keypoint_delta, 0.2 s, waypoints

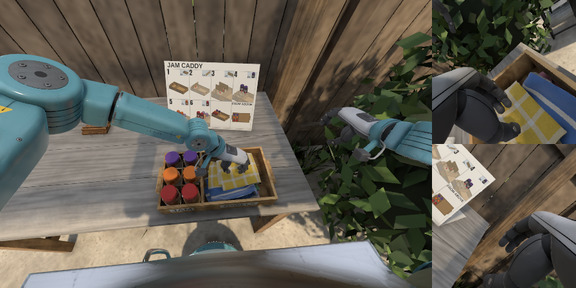R 355 370 330, -3 94 34, -8 -34 94, 50, tips 15 14 124, 21 79 125, 4 79 125. L 65 501 260, 5 100 0, -99 5 -9, 26, tips 15 -26 124, 21 -68 125, 4 -68 125. Base. Camera 1393, 0 80 60, 100 0 0

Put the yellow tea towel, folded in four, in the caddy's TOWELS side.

R500500499500502498499497506t500500500i500500500m500501500 L493508498509500502500499501t500500500i500500500m500500500 B500499500
